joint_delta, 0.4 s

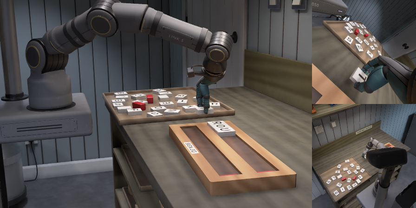R joints 51 58 34 61 5 82 -115, 496 -178 61, 0 0 -100, 6 100 0, 29, tips 13 18 104, 18 59 106, 3 59 105. Torso joints 519. Base. Camera 82 -1368 369, 22 95 -23, 97 -23 -3

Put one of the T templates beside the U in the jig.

R500499500501500500500485t501513497i500491498m500495499 B500398498
